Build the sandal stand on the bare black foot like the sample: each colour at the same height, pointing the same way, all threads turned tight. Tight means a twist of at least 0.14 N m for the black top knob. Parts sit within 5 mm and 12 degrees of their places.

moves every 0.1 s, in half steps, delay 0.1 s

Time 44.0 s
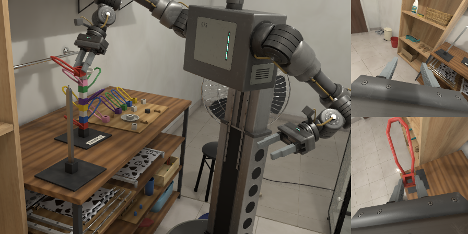C520 R417573552472579445411500546028e426495647 L570603479411533468466500594060e662591554

R480502480
R497500493
hold
hold
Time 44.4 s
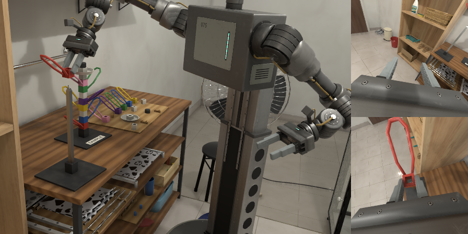C520 R411574547473575440409500541028e424500647 L570603479411533468466500594060e662592554

hold
hold
Re504490498
Re512472489
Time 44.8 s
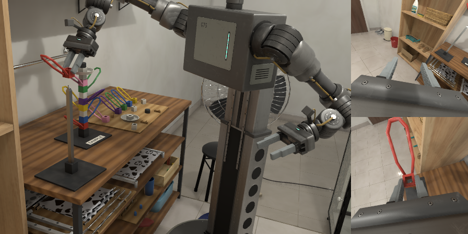C520 R411574547473575440409500541028e424500647 L570603479411533468466500594060e662592554

Re519458486
Re521454482
Re523454479
Re523456479
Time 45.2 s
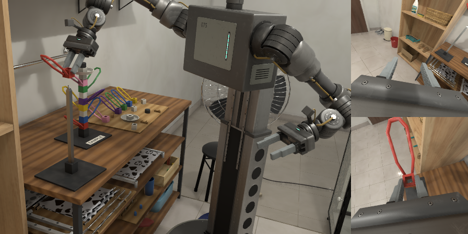C520 R411574547473575440409500541028e427493644 L570603479411533468466500594060e662592554

hold
hold
hold
hold
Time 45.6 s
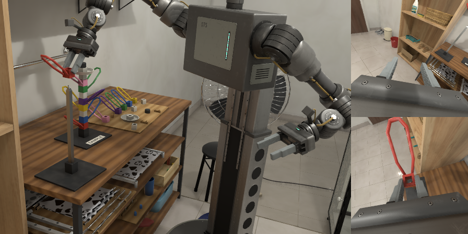C520 R411574547473575440409500541028e430487642 L570604479411533468466500594060e662591554

R500516500
R499532497e479538503
R498542499e472556506
R497544501e473558509
